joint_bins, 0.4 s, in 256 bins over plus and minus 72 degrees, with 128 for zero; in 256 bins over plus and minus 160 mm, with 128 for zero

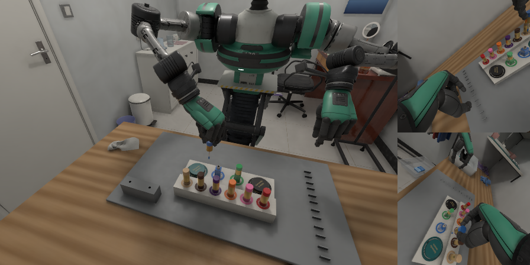R joints 107 34 -112 82 130 -50 -51, 537 -48 972, 0 -1 -100, 13 99 -1, 6, tips 15 32 124, 16 60 125, 7 45 63, -10 42 56, -22 42 51. L joints 38 76 -35 136 51 -75 56, 426 243 971, -1 -1 -100, -100 -1 1, 15, tips 15 -26 125, 16 -68 126, 6 -43 74, -10 -40 66, -21 -39 60. Torso joints 274. Base. Camera 928 51 1292, -77 -26 -59, -32 95 0

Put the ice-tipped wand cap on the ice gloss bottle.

120 124 131 127 127 128 119 0 128 128 128 128 128 128 128 128 128 128 128 128 128 128 128 128 128 128 128 128 128 128 39 128 128 128 128 128 128 128 128 128 128 128 128 128 128 128 128 128 128 128
